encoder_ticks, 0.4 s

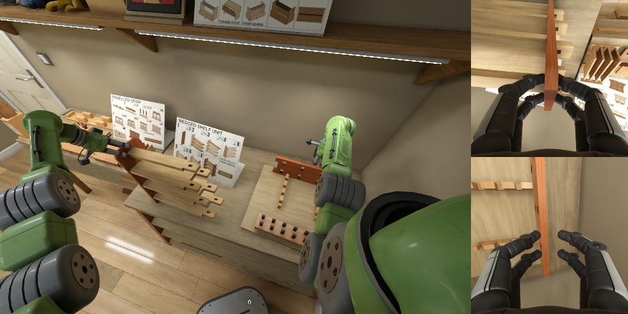R joints 42 19 65 11 30 -96 28, 527 -591 993, 19 -15 -97, 74 -63 24, 26, tips 19 -21 147, 18 21 147, -18 22 147, -18 -21 147. L joints 17 62 21 13 66 -106 -109, 749 262 1111, 27 -48 -84, 62 75 -22, 9, tips 19 13 145, 18 -12 145, -18 -13 146, -18 12 146. Torso joints 806. Base. Head -18 48. Camera 108 -27 1651, 64 -21 -74, -31 -95 0
2523,2260,2788,2171,2389,952,2363,26,19,-21,147,18,21,147,-18,22,147,-18,-21,147,2244,2751,2289,2192,2802,838,812,9,19,13,145,18,-12,145,-18,-13,146,-18,12,146,806,0,0,2048,1843,2593

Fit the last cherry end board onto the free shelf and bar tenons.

2521,2273,2728,2176,2365,1006,2341,26,19,-21,147,18,21,147,-18,22,147,-18,-21,147,2244,2761,2253,2199,2791,863,796,0,19,-13,131,18,25,121,-18,25,121,-18,-25,122,806,0,0,2048,1843,2593
